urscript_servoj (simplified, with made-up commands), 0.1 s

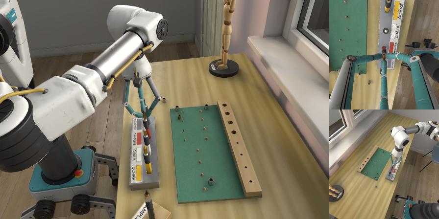R joints 92 61 -80 113 -90 96 79, 466 -233 886, 0 0 -100, -88 47 0, 10, tips 0 -12 199, 10 6 199, -9 6 199. Torso joints 264. Base. Camera 499 -843 1411, 4 76 -65, 99 -12 -8
servoj([1.6042, 1.0702, -1.3950, 1.9649, -1.5742, 1.6839, 1.3794])
rq_move(241)
set_thumb([0.000, -0.012, 0.199])
set_index([0.010, 0.006, 0.199])
set_middle([-0.009, 0.006, 0.199])
set_torso([0.264])
set_base([0.000, 0.000, 0.0000])

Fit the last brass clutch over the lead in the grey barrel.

servoj([1.6525, 1.0095, -1.3711, 1.9049, -1.5363, 1.7402, 1.3361])
rq_move(218)
set_thumb([0.000, -0.019, 0.199])
set_index([0.016, 0.010, 0.199])
set_middle([-0.016, 0.009, 0.199])
set_base([0.000, 0.000, -0.0001])
